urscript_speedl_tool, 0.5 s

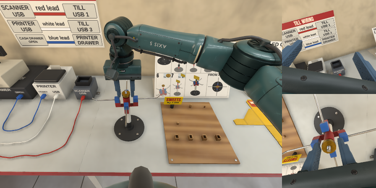R -55 324 365, 0 100 -1, -100 0 -2, 37. L -362 93 275, 18 7 98, 88 44 -19, 110. Base. Head 0 42. Camera 539, 0 67 74, 100 0 0

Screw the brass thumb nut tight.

speedl(in_tool([0.000, 0.000, 0.000, 0.02, 0.00, -1.76]), a=5) # right
rq_move(169) # right
speedl(in_tool([0.000, 0.000, 0.000, 0.00, 0.00, 0.00]), a=5) # left
rq_move(0) # left
set_base([0.000, 0.000, 0.000])
set_head([0.00, 0.00])
